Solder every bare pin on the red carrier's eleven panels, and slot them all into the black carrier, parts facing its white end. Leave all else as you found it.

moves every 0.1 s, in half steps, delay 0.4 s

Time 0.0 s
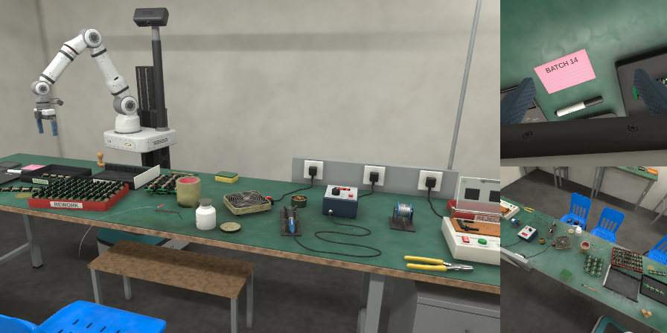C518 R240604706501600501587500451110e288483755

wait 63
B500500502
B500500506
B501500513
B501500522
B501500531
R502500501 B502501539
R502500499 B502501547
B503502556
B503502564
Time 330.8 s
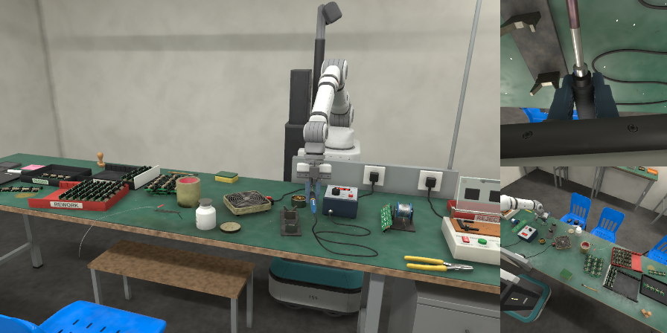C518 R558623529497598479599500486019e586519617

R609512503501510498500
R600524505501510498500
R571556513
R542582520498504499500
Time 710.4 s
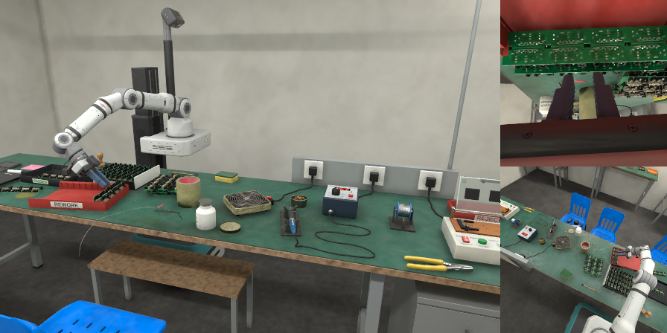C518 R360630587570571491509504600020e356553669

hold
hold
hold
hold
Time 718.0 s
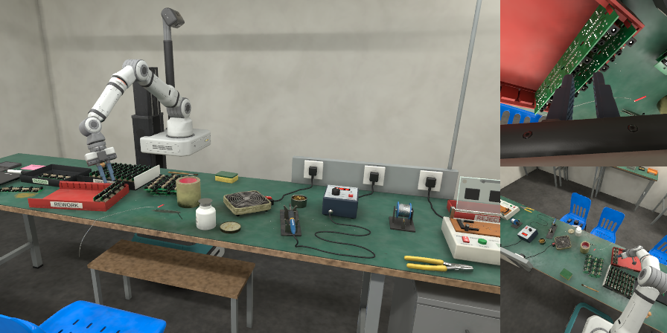C518 R360629595530593479583485554020e369521678

R500498515514532510500
R500498515516532511500
R500496515516532511500
R502496515516530511500
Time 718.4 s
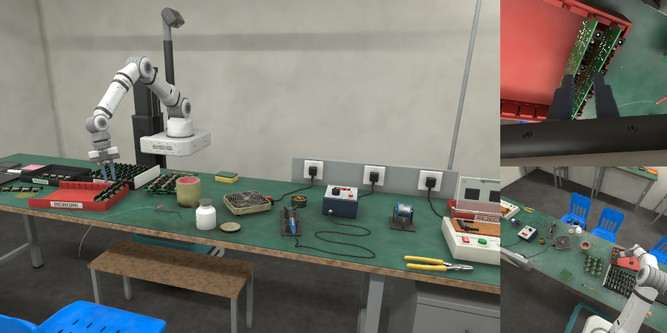C518 R359629598518597484594488531020e374518679

R503498513514530510500
R501498513512526508500
R500498508507516504500
hold
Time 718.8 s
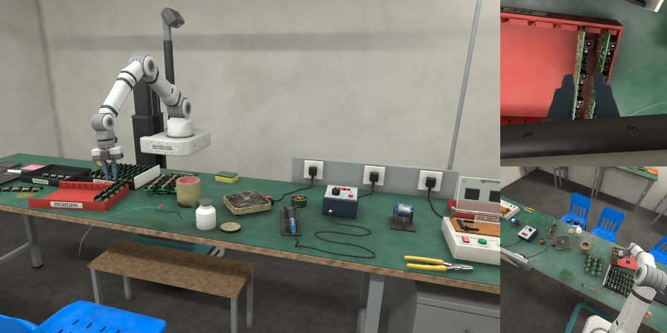C518 R359628601507599492600494507020e377517679

hold
hold
hold
hold
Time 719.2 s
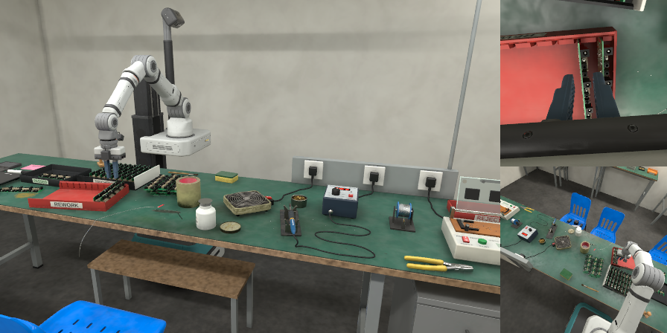C518 R359628603500600500599500489020e379517678

hold
hold
hold
hold
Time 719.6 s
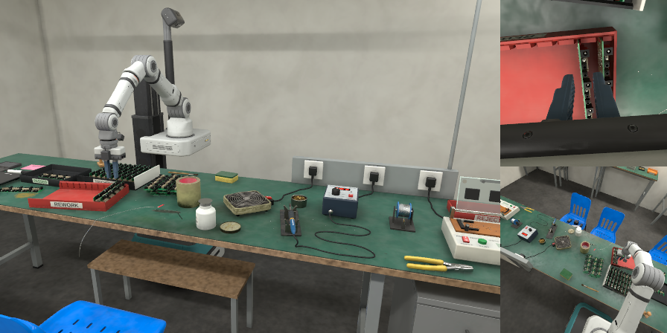C518 R360628603500600500599500489020e379517678

hold
hold
hold
hold
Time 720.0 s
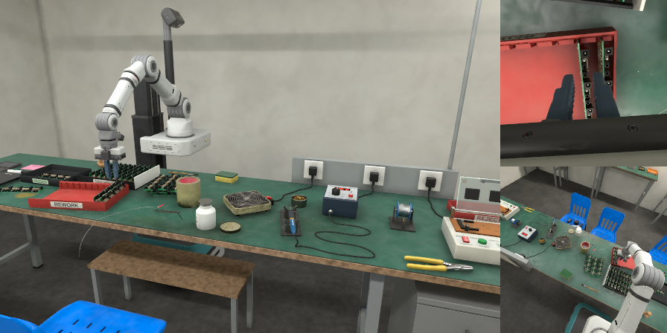C518 R360628603500600500599500489020e379517678

hold
hold
hold
hold
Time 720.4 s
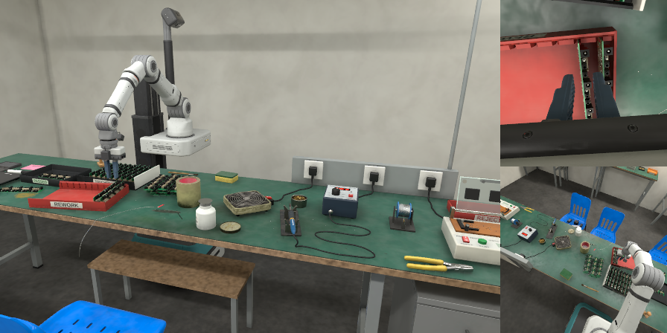C518 R360628603500600500599500489020e379517678

hold
R500520500
R500538500
R501546498502500501500
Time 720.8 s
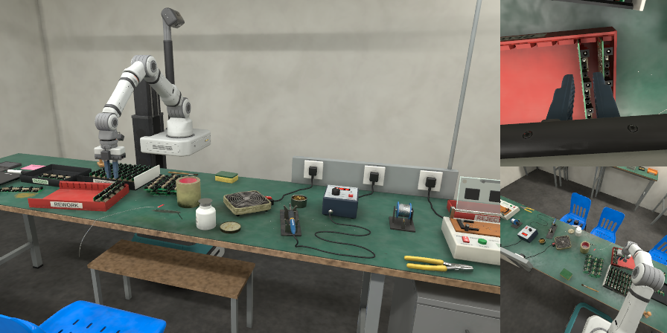C518 R360628603500600500599500489020e379517678

R500536500
R502522501
hold
R500500500
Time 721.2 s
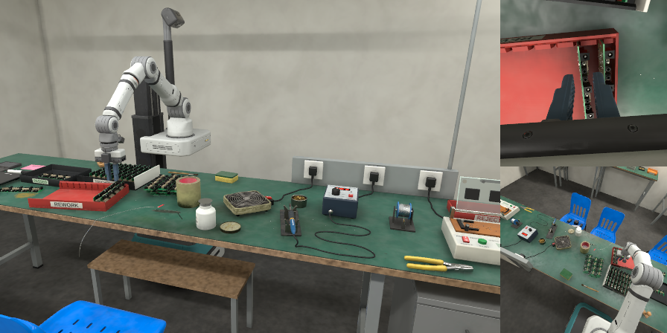C518 R359632603500600500599500489020e379519676

R500500500500500500480
hold
hold
R500498500
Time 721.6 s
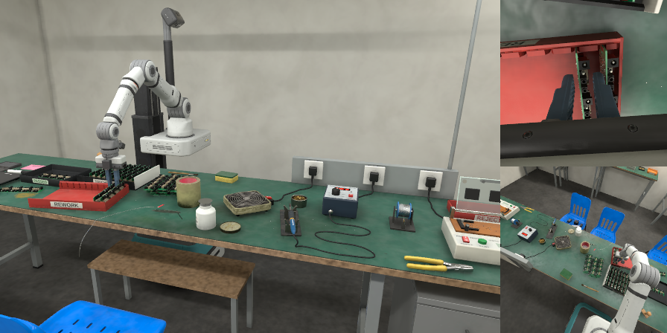C518 R360637603500600501599500489020e378522674

R502494501
R502472501
R502448501
R501430502
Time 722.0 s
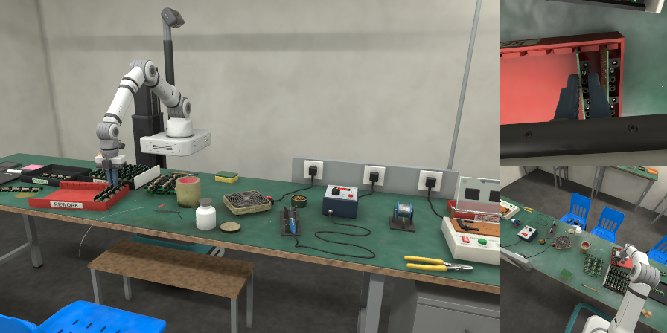C518 R359637603500600501599500489009e378522675

R498426508
R490422522
R481420538500502500500
R474424557500504500500
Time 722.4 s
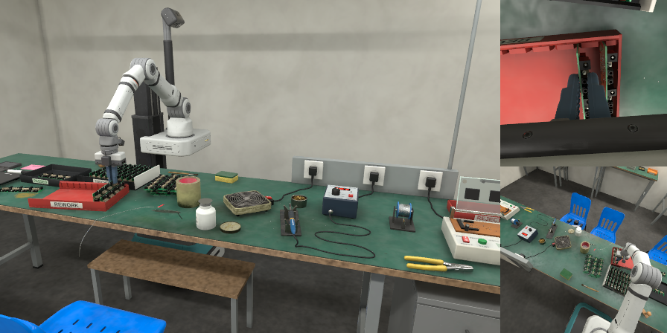C518 R359631603500600501599500489008e379519676

R468434570500504500500
R463456583500506500500
R458476590500508500500
R456492594502508501500
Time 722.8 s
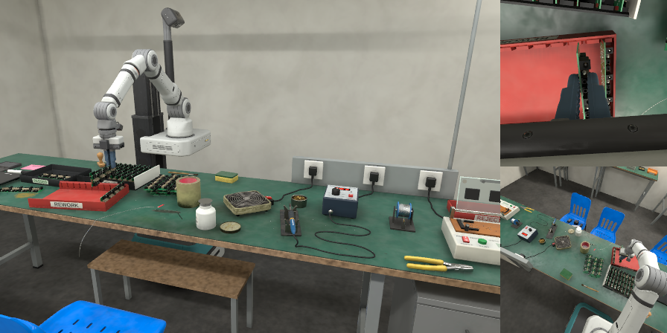C518 R357615608500600500599500488008e379509684

R455498595502508501500
R457498596500508500500
R457498596500508500500
R457500596502508501500
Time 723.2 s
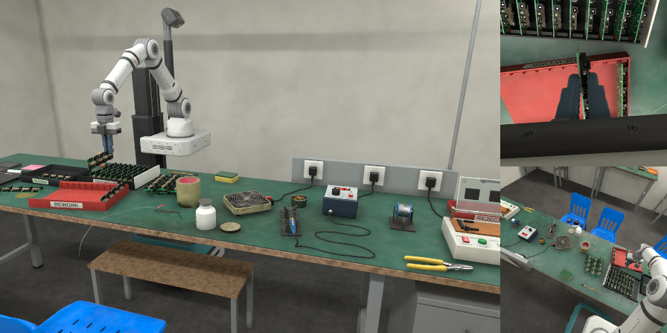C518 R350605625500600499599500484008e378497698

R456504594502508501500
R458516592502508501500
R461534587500508500500
R465558573
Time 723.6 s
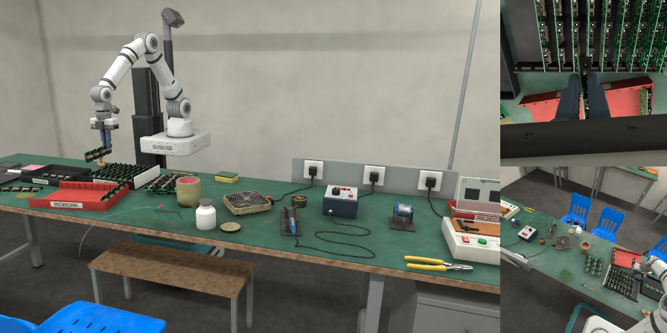C518 R340605645500600500598500478008e375490710

R470572562502504501500
R477568547
R485552533499502502500
R493528519
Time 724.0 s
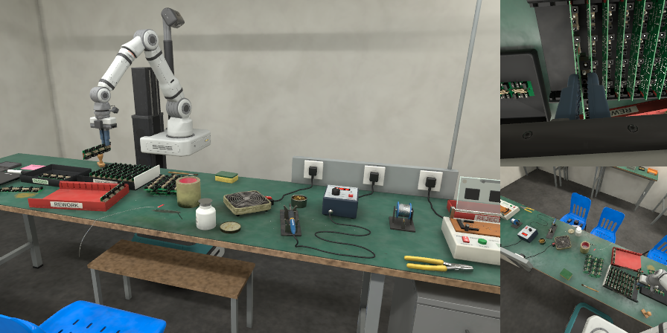C518 R331609664500600500596500472008e372487719

hold
hold
hold
hold
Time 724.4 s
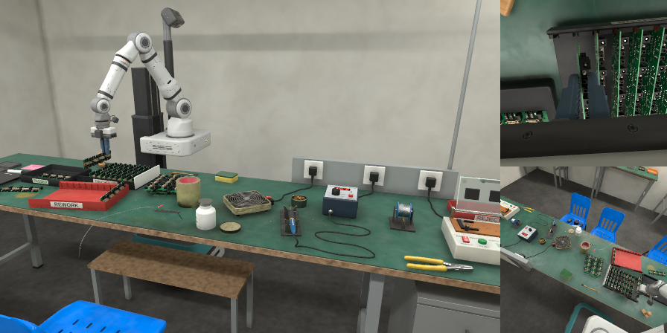C518 R326622675500600500596500470008e364490717

hold
hold
hold
hold
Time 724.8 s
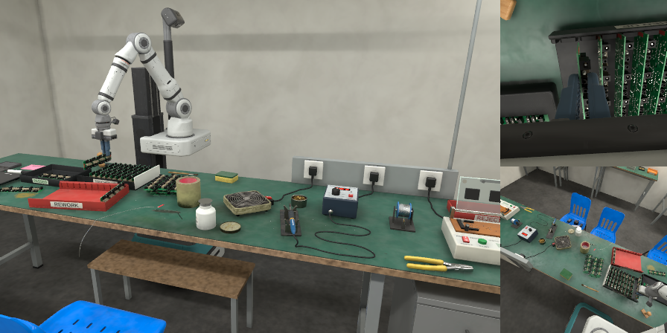C518 R325624676500600500595500470008e364491717

R500500500
hold
hold
hold
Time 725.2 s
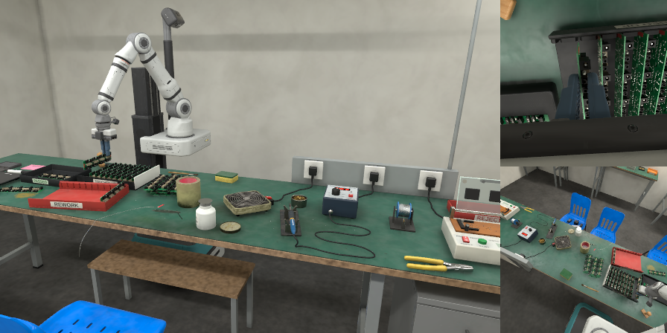C518 R325623676500600500595500470008e364491717

hold
hold
hold
hold
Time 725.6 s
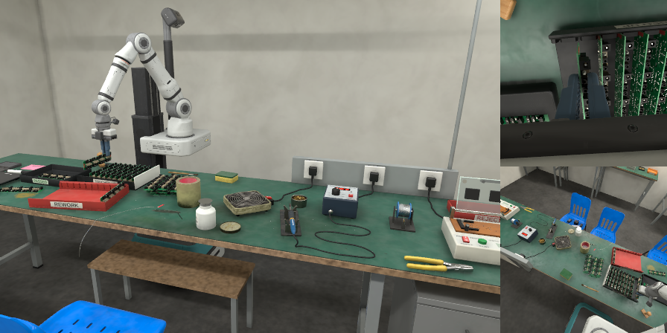C518 R325624676500600500595500470008e364491717

hold
hold
hold
hold
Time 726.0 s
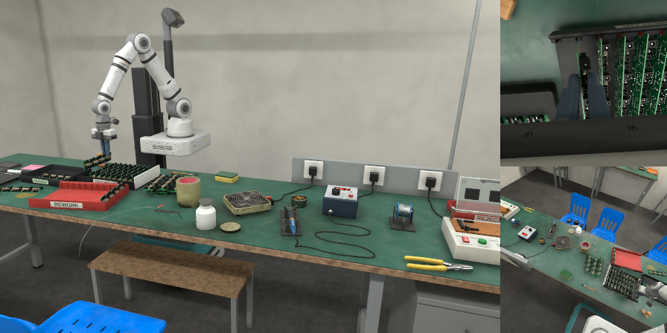C518 R325624676500600500595500470008e364491717

hold
hold
hold
hold
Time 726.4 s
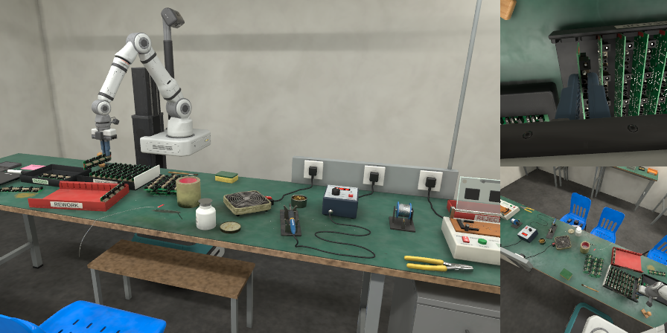C518 R325624676500600500595500470008e364491717

hold
hold
hold
hold
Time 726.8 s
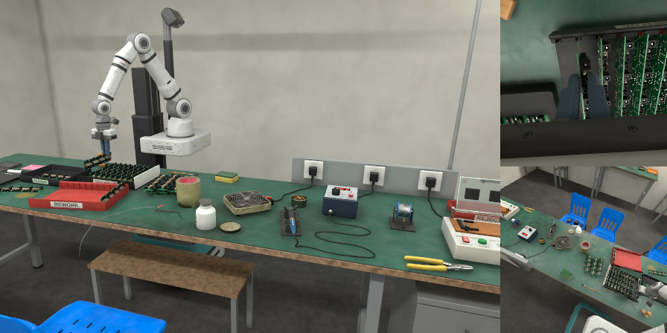C518 R325624676500600500595500470008e364491717

hold
hold
hold
hold
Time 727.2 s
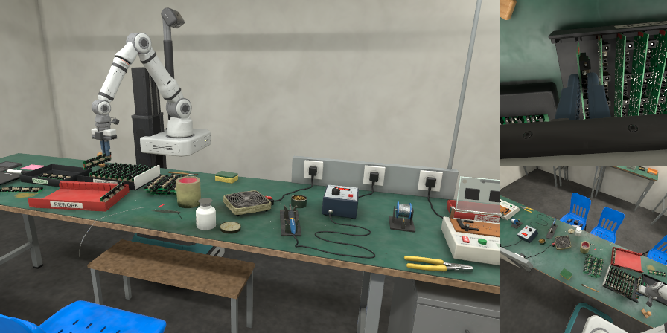C518 R325624676500600500595500470008e364491717

hold
hold
hold
hold
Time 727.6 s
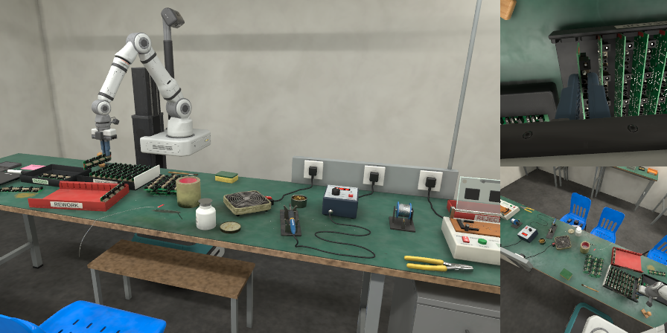C518 R325624676500600500595500470008e364491717

hold
hold
hold
hold
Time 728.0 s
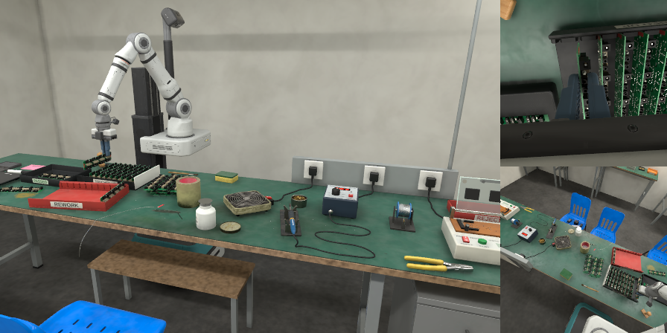C518 R325624676500600500595500470008e364491717

hold
hold
hold
hold
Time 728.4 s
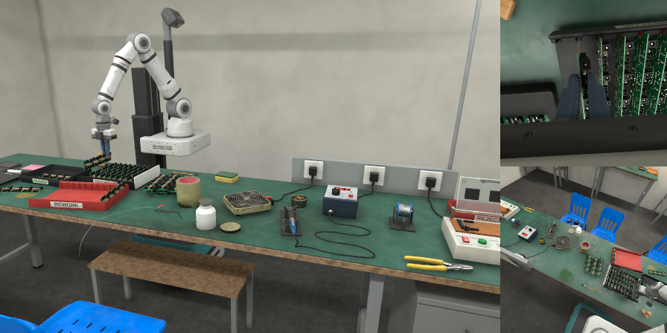C518 R325624676500600500595500470008e364491717

hold
hold
hold
hold
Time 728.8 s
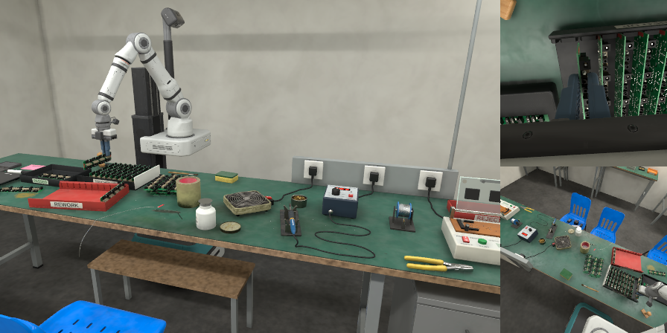C518 R325624676500600500595500470008e364491717

hold
hold
hold
hold
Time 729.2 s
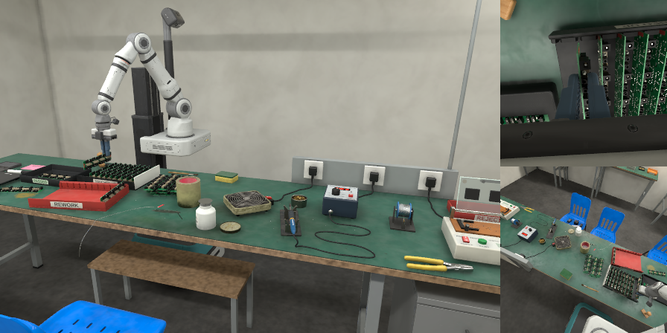C518 R325624676500600500595500470008e364491717

hold
hold
hold
hold
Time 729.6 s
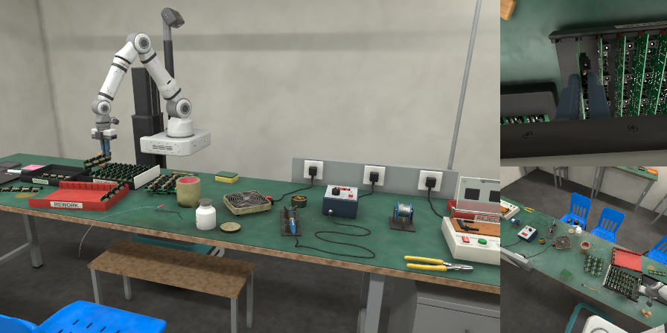C518 R325624676500600500595500470008e364491717

hold
hold
hold
R500500500
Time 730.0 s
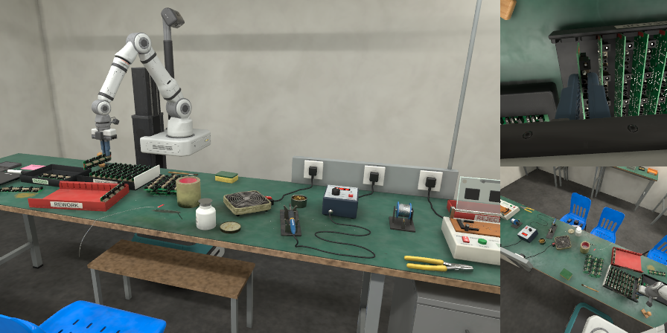C518 R325624676500600500595500470008e364491717

hold
hold
hold
R500500500
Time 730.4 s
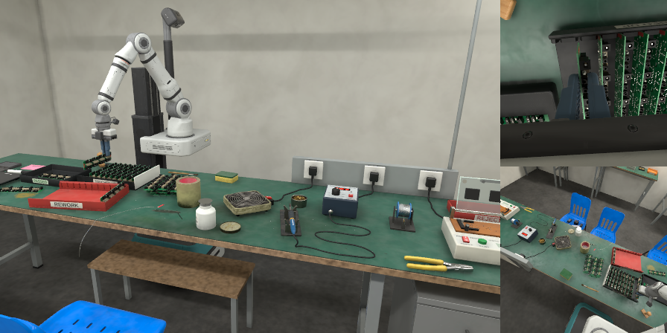C518 R325624676500600500595500470008e364491717

hold
hold
hold
hold
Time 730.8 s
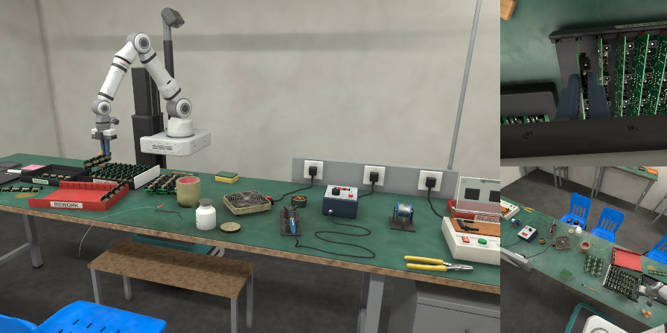C518 R325624676500600500595500470008e364491717

hold
hold
hold
hold
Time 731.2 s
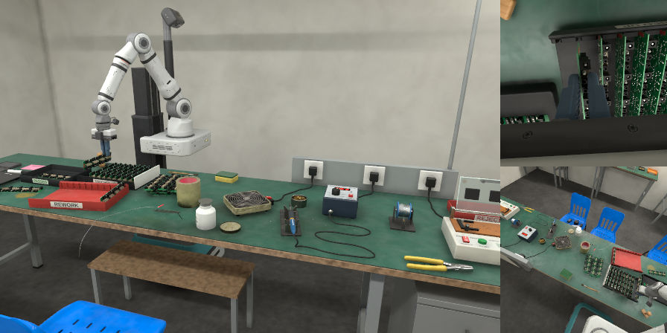C518 R325624676500600500595500470008e363491717

hold
hold
hold
hold
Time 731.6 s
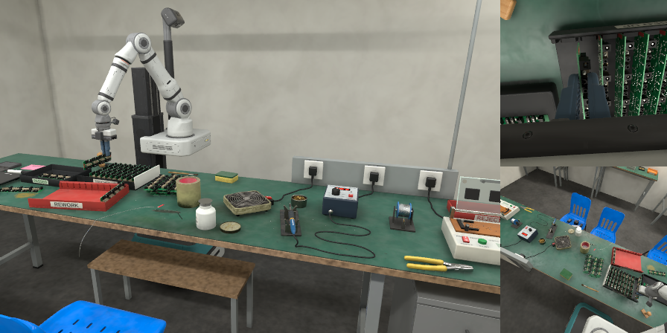C518 R325624676500600500595500470008e363491717

hold
hold
hold
hold
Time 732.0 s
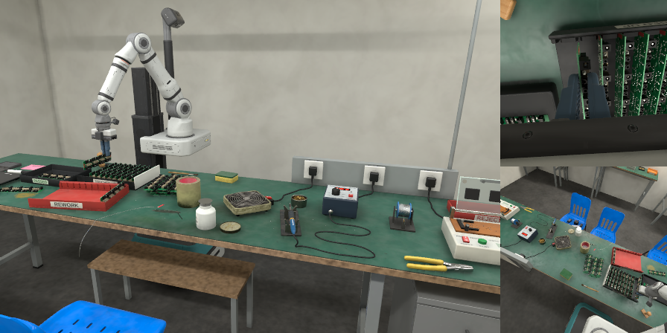C518 R325624676500600500595500470008e363491717

hold
hold
hold
hold
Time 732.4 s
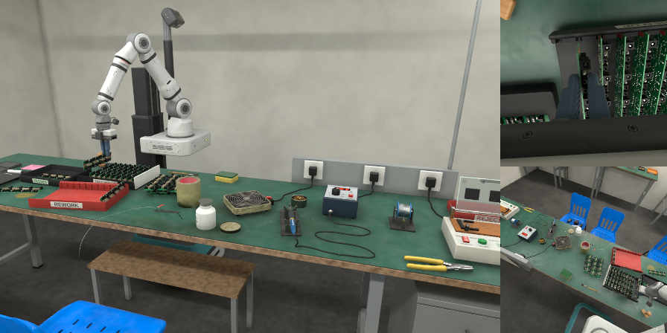C518 R325624676500600500595500470008e363491717

hold
hold
hold
R500520500
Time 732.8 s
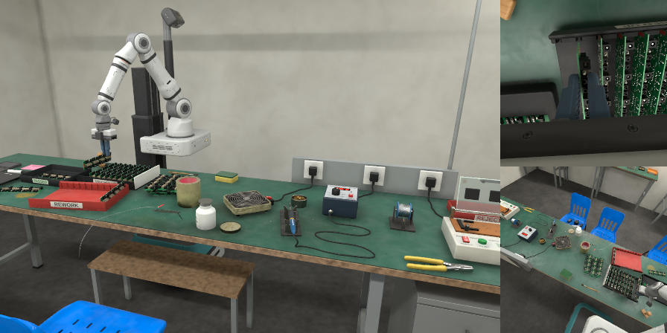C518 R325624676500600500595500470008e363491717

R501540498
R501542498
R500530500
R499522502
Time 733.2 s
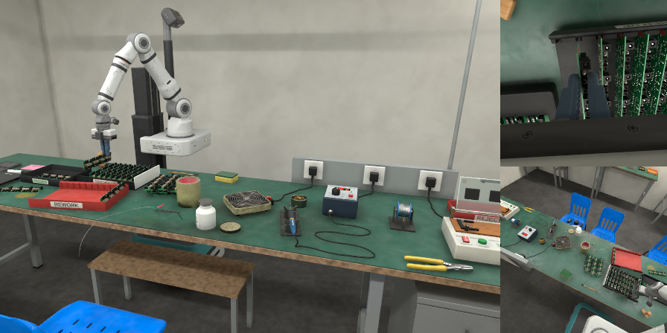C518 R325624676500600500595500470008e363491717

R500522500
R500524500
R500522500
R500514500
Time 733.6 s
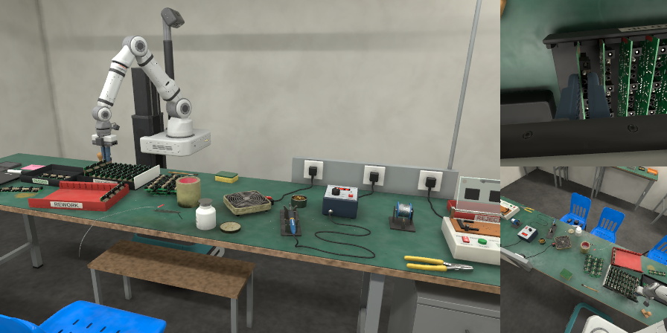C518 R325631676500600500595500470008e360495713

hold
hold
hold
hold
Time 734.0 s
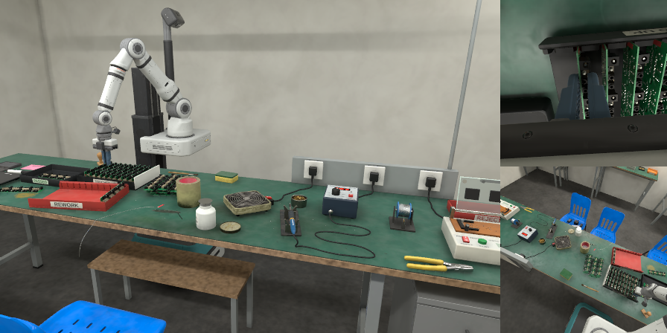C518 R325636676500600500595500470008e357497710

hold
R500500500501500498510
R500500500501500498509
R500500500500500500500
